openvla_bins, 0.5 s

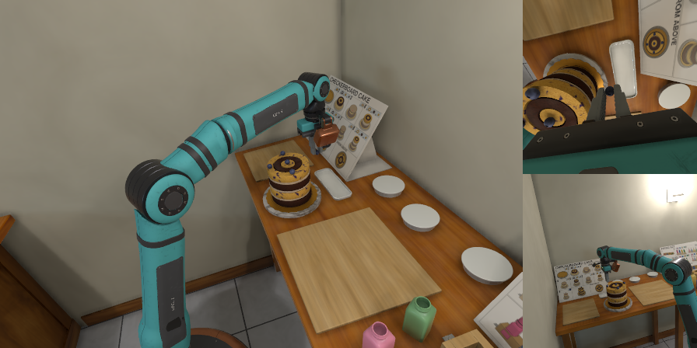R 193 -85 1040, 16 81 57, 94 -30 16, 16. Base. Camera 702, -16 -81 -56

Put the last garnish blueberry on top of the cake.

98 141 97 128 128 128 30 128 128 128
